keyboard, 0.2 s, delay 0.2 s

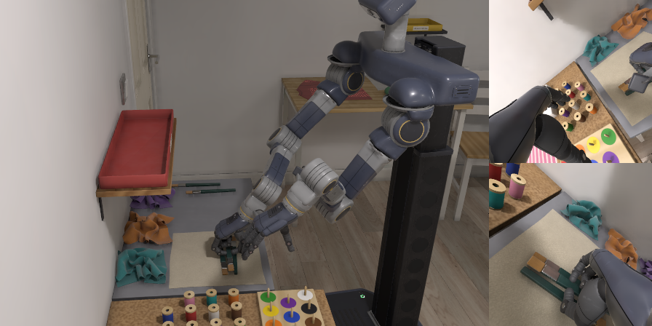R -45 932 1255, 0 100 0, -99 0 -11, 3, tips 18 33 106, 18 59 108, 7 44 65, -10 41 58, -22 41 53. L 61 761 1051, 0 100 0, 100 0 9, 96, tips 15 12 123, 21 -106 124, 4 -106 125, -13 -107 122, -28 -104 102. Base. Camera 942, 0 44 90, 100 0 0

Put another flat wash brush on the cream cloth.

R> x3 thumb -1 -1 1 ring 0 1 -1
